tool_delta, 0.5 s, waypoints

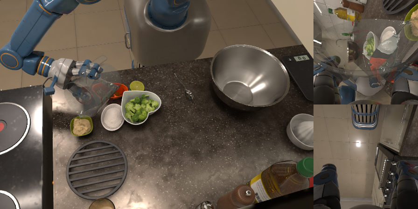R -352 491 813, 0 100 0, 22 0 -98, 115, tips 0 -72 116, 15 70 117, -15 70 117. L -177 628 455, 91 36 -19, -38 92 -11, 105, tips 0 69 117, 15 -60 118, -15 -57 119. Camera 752, 4 85 53, 100 -5 0

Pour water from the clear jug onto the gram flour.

R500500500 L496501502497502493485t500481506i498522501m502521500
